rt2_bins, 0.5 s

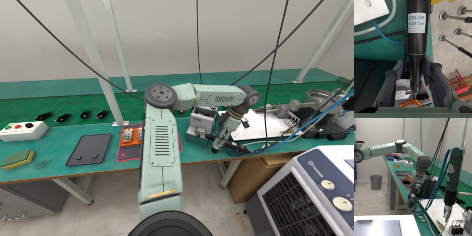R 639 -265 31, -8 33 -94, -95 27 18, 42. Base. Camera 240 -10 544, 75 -9 -66, -12 -99 0

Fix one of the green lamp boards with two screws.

0 128 127 128 128 128 128 212 128 128 128
